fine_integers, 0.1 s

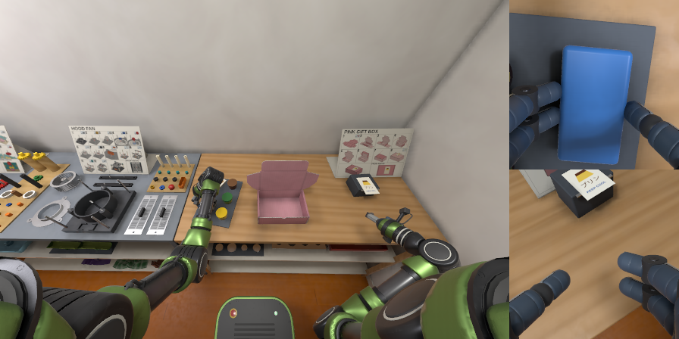R 425 -508 192, 67 -32 -67, -47 -88 -5, 40, tips 0 -29 145, 12 28 147, -12 28 146. L 565 262 35, -19 4 -98, 20 98 0, 50, tips 0 33 145, 12 -34 147, -12 -34 146. Base. Head 0 48. Camera 112 -1 838, 67 0 -74, 0 -100 0
42499,-50759,19216,26515,-6960,11925,3976,0,-2890,14526,1152,2777,14672,-1151,2815,14607,56485,26227,3502,-2969,-29340,-306,5018,0,3284,14495,1152,-3442,14685,-1151,-3447,14643,0,0,0,8,8374

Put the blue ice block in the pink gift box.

42477,-50775,19224,26508,-6956,11932,3980,0,-2900,14561,1152,2753,14659,-1152,2830,14604,56505,25981,8330,-2865,-29522,-197,3551,0,2273,14333,1151,-2439,14553,-1152,-2560,14531,0,-5,1,27,8379
